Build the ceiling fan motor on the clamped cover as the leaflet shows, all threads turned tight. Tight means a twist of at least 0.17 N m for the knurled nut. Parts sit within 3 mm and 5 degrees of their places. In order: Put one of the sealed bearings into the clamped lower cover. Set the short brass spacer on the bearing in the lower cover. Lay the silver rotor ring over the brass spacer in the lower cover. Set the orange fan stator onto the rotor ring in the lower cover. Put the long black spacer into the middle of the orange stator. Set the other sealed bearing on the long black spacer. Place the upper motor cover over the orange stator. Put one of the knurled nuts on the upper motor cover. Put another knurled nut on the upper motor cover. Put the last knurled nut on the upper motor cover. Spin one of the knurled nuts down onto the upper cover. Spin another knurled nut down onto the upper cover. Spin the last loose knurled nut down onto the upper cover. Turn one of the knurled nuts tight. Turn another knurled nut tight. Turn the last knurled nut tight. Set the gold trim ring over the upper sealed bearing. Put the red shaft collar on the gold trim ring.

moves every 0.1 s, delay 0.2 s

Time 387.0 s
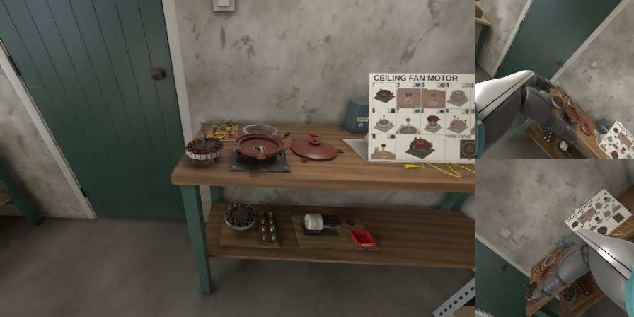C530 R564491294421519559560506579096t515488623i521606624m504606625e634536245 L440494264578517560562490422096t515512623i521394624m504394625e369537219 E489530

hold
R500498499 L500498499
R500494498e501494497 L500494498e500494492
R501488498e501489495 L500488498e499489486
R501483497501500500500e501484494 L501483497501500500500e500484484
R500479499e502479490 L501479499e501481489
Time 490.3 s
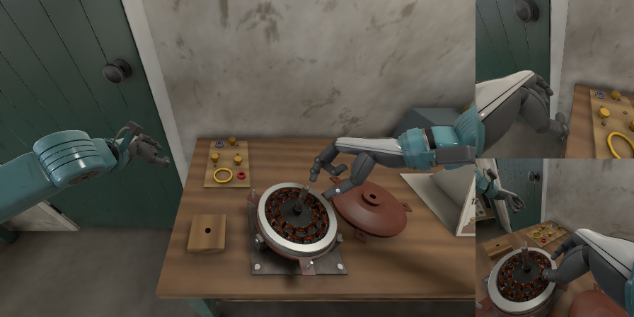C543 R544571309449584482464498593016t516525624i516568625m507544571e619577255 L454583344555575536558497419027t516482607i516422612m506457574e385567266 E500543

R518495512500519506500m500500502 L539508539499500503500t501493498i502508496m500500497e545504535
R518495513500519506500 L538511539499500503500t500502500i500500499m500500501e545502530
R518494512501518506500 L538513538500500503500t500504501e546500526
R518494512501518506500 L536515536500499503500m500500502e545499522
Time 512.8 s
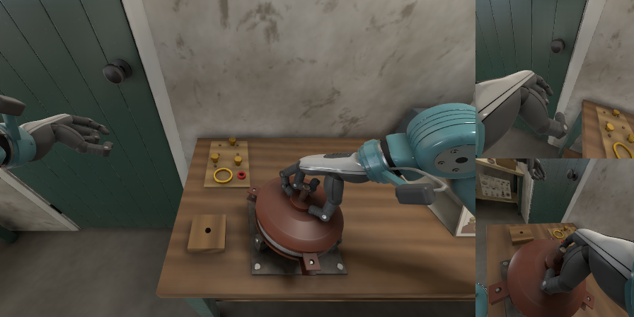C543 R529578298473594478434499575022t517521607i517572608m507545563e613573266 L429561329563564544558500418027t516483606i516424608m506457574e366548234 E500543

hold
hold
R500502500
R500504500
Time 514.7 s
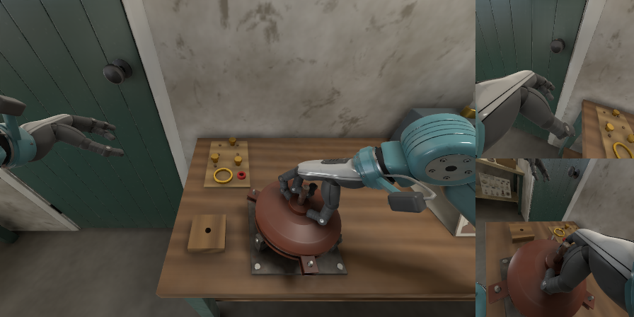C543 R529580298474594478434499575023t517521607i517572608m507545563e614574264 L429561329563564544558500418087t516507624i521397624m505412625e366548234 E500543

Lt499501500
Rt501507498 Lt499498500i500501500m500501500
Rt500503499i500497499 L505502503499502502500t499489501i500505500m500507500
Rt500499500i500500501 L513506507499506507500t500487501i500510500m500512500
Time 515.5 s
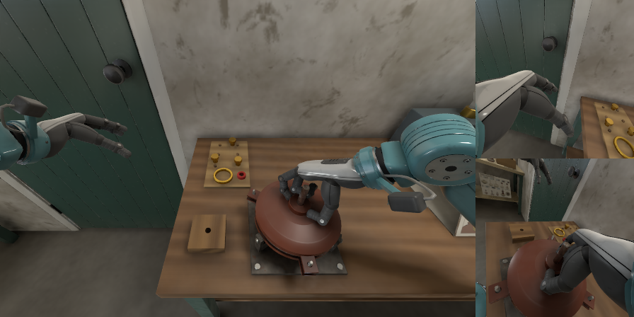C543 R529580298474594478434499575024t517520607i517573608m507545563e614574264 L435565332560571537549504413075t515498627i524408626m506406625e370558246 E500543

R510479508500501501500t499495502i499506501m500499504 L526511513499513512500t500493499i500512500m500512500
R519477515500503502500i499505501m500500506 L526512513499513512500t500489500i500512500m500512500
R524481518500508504500t500498501i499503501m500500506 L527512513498513513500t500488500i500511500m500506500
R523488516500513506500m500500506 L527512513498512513500t500489500i500505500m500505500
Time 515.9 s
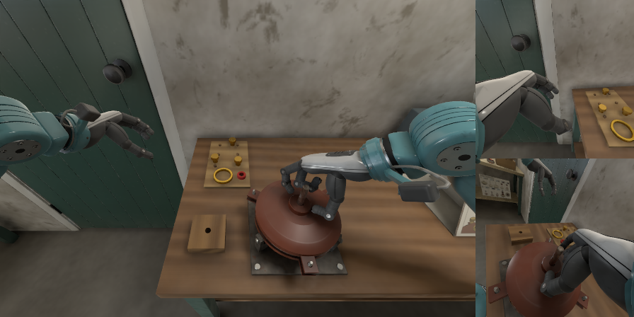C543 R531575300473594478435499576029t516516607i516577608m507545564e614572266 L445569336552581526533509406060t515494624i524418626m506419625e377563256 E500543

R520493513499516507500m500499505e513500481 L527511513499512513500t500499500i500501500m500501500
R518495512499517507500e512501480 L527512513499513512500t500495499i499504499m500506499
R518496512500518507500m500500502e512500479 L526512513499513512500t500499500i500502500m500502500
R518496511500518508500 L526512512499513512500t500496500i500502500
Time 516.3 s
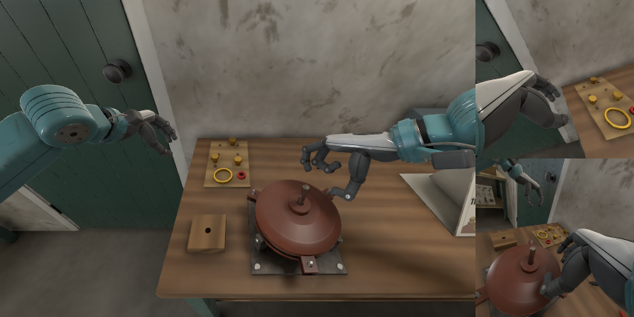C543 R540569307463591483448495585032t516514608i516580609m507544572e619569260 L455575341540591515513510401040t515482624i524426626m506427625e386565269 E500543

R518497511500517508500 L527512512498512513500t500495500i500502500m500502500
R517496511499517507500 L527512513498512513500t501485497i499508498m500506498
R517496511499517507500 L527512513499513513500t500499500i500501500m501500500e528491521
R517496511500517507500 L527513512499513512500i500497501m500497501
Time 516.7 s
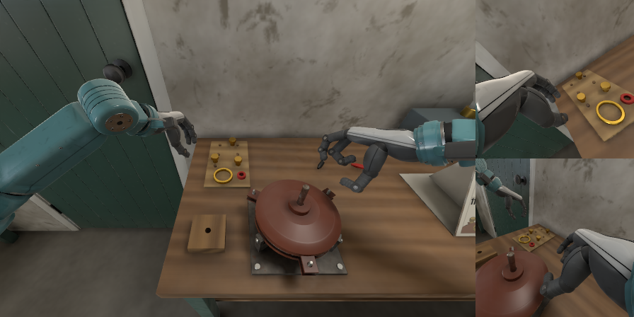C543 R547567313448585495475491596032t516514608i516580609m507544574e625568250 L467581347522597505490507401032t515477624i524430625m506430625e400563282 E500543

R517497511500517507500 L526512511499512511500
R517497511500518508500 L524511511499511511500
R517496510500518508500 L517508508499508508500
R517496510499517507500
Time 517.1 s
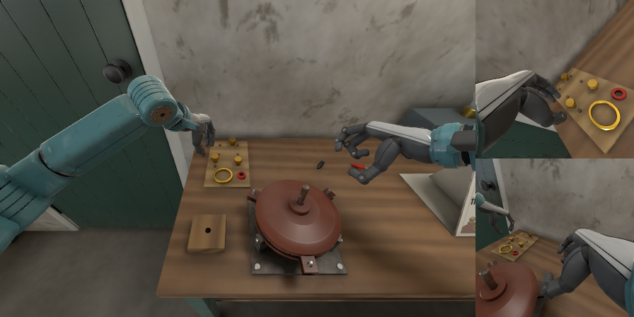C543 R554566318440580508501491600032t516514608i516580609m507544574e628568244 L478586352505600500471502404033t515477624i523429626m506429625e412560289 E500543

R516496511499517507500
R516497511500517507500
R516497511500518508500
R516497511499518508500
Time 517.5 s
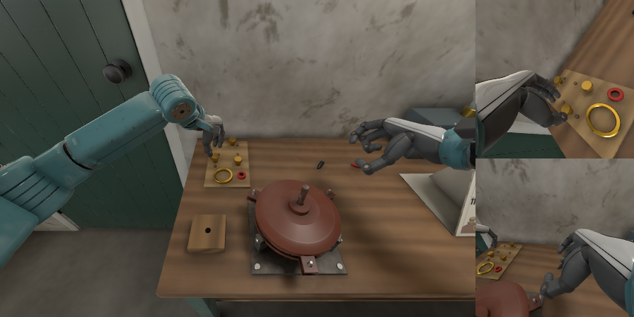C543 R561564323435573523527493596032t516514608i516580609m507544574e628569241 L481588354500600499467499406033t515477624i523429626m506429625e415559290 E500543

R515496510499517507500 L500500500
R515496509500516506500
R511497507500511504500
R505499504500505502500
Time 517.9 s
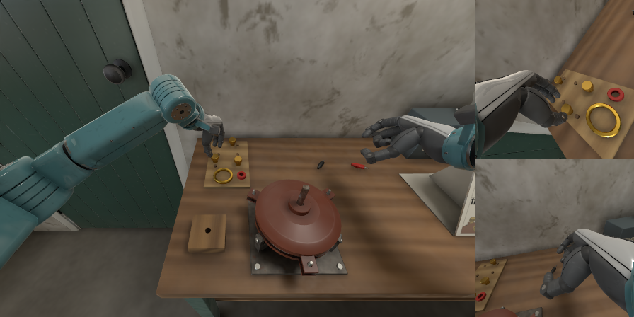C543 R567562328435567537548498588032t516514608i516580609m507544574e627571241 L481588354500600499467499406033t515477624i523429626m506429625e415559290 E500543

R501500501
hold
hold
L500508500
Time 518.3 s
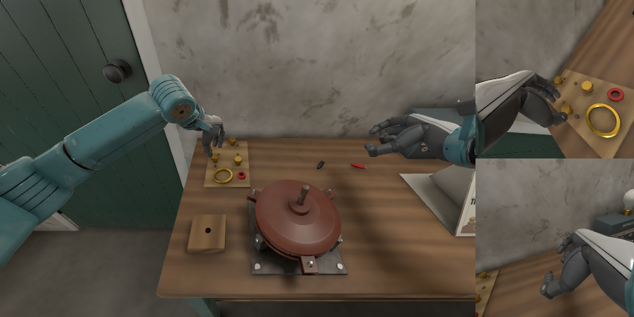C543 R570561330437564544557500582032t516514608i516580609m507544574e626572242 L481588354500600499467499406033t515477624i523429626m506429625e415559290 E500543

L500516500
L500520500
L500518500
L500511500
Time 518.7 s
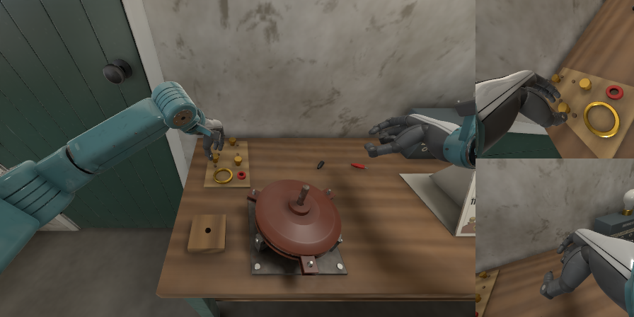C543 R570561330437564544557500582032t516514608i516580609m507544574e627572242 L481593353500600499467499406033t515477624i523429626m506429625e414562290 E500543

hold
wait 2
Lt500495500i500507500m500505500
hold
Li500507499m500505499
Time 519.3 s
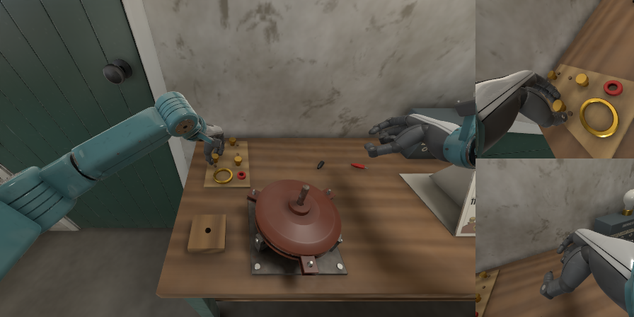C543 R570561330437564544557500582032t516514608i516580609m507544574e627572242 L481596354500600499467499406033t515477624i523429626m506429625e414563289 E500543

Lt500496500i500507499m500505499
Li500506500m500505500
Lt500501500i500499500
Li500499500m500504501
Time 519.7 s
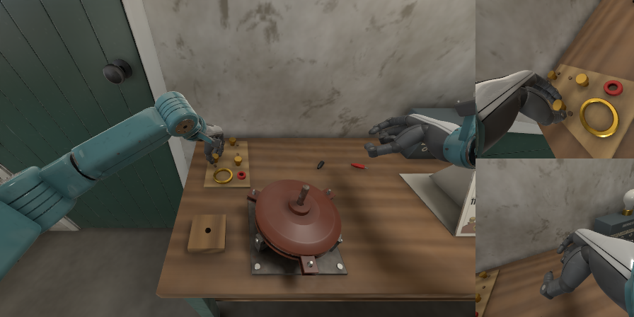C543 R570561330437564544557500582032t516514608i516580609m507544574e626572242 L481596354500600499467499406021t515472624i524437625m506436625e414563289 E500543

Lt500499500i500501500m501500500
Lt500492499i500506499m500502499
Lt501488497i499507498m500503498
Lt501491498
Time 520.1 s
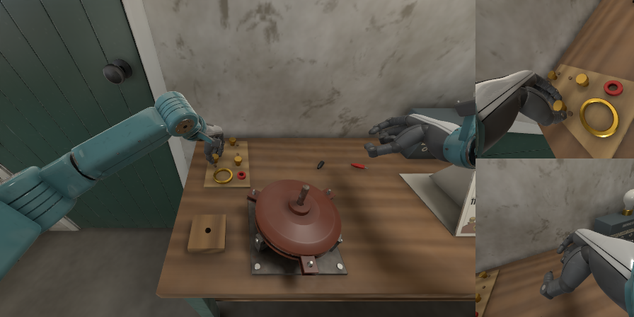C543 R570561330437564544557500582032t516514608i516580609m507544574e626572242 L481595354500600499467500406021t515474625i524438626m507438626e414563289 E500543

Lt501490497
Lt501489497i499507498m500504498
hold
Lm500505498
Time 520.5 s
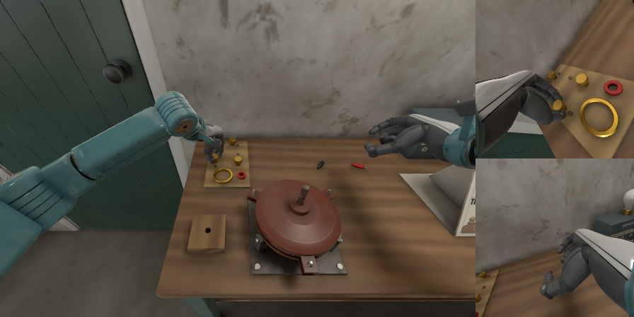C543 R570561330437564543557500582032t516514608i516580609m507544574e626572242 L481596354500600499467499406018t515472624i524439625m506438625e414563289 E500543

L500498500t502488497
L501491500
L502481498
L505471492i498508498
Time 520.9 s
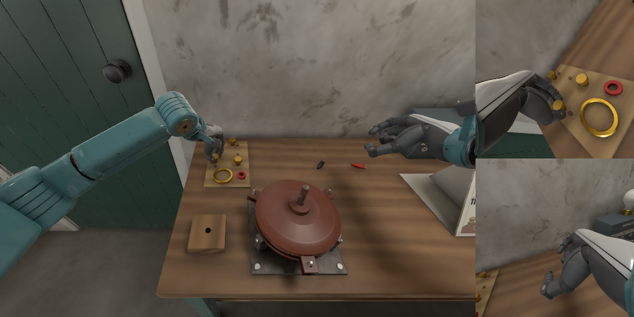C543 R570561330437564544557500582032t516514608i516580609m507544574e626572242 L481595353500600499467499406017t515471624i524439625m507439625e414563289 E500543

L509464486t502486497m499505498e502481506
L512458481t502485496i498509497m499506497
L515457477
L518462472
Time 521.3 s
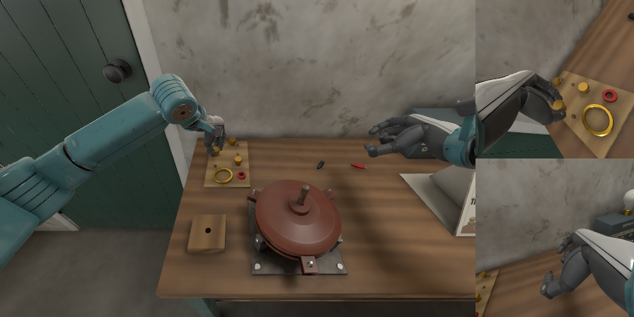C543 R570561330437564544557500582032t516514608i516580609m507544574e627572242 L483582350500600500467500406017t515471624i524439626m506439625e415556292 E500543

L521469467
L524480462
L527491458
L528500457
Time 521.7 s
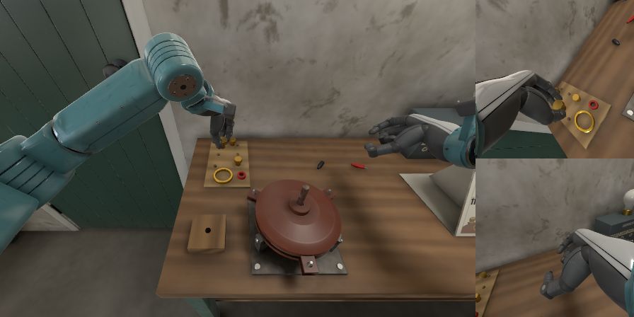C543 R570561330437564543557500582032t516514608i516580609m507544574e627572242 L490569339501600500467500406017t515471624i524439626m506439624e419551294 E500543

L527506457e518494504
L525511460e513486504
L522514466e511483503
L514516478e506487502
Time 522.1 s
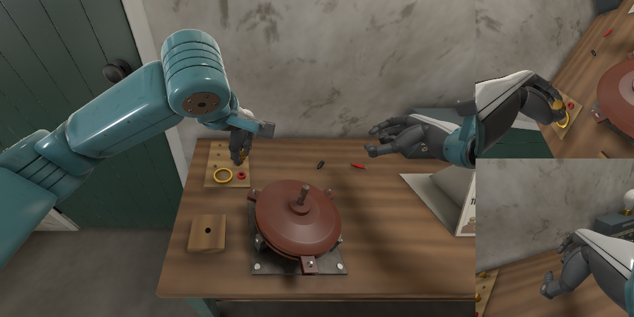C543 R570561330437564543557500582032t516514608i516580609m507544574e626572242 L503568319501600500467500406017t515471624i524439626m506439624e427547296 E500543

L507515489e500490501
L502510496e498495500
hold
L500500500500500500500
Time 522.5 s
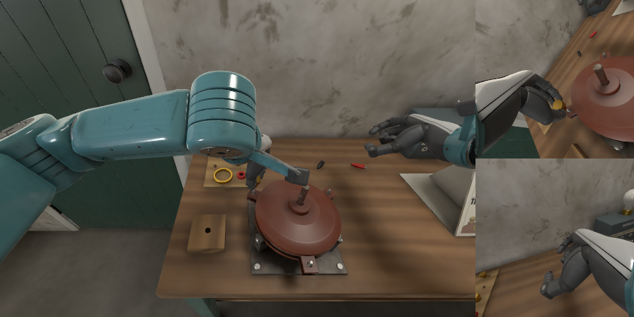C543 R570561330437564543557500582032t516514608i516580609m507544574e627571242 L508573311500600500467500406017t515471624i524439626m506439624e429543296 E500543

hold
hold
hold
L499502500500504500500
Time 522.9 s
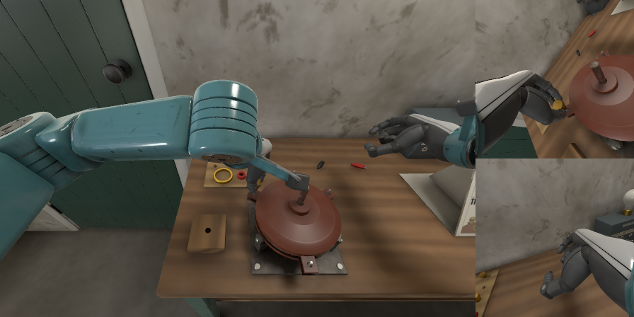C543 R570561330437564544557500582032t516514608i516580609m507544574e627571242 L508575311500600500467500406017t515471624i524439626m506439624e429543296 E500543

L499504501500508500500
L499505501500513500500t501485496m500505499
L500505500500517500500
L500504500500519500500
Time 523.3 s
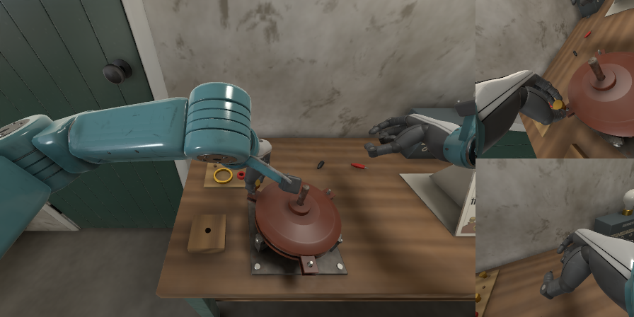C543 R570561330437564543557500582032t516514608i516580609m507544574e627572242 L508576311500600500460500408017t515471624i524439626m506439624e427544296 E500543

L500503500500518499500
L500502500500512499500
hold
hold
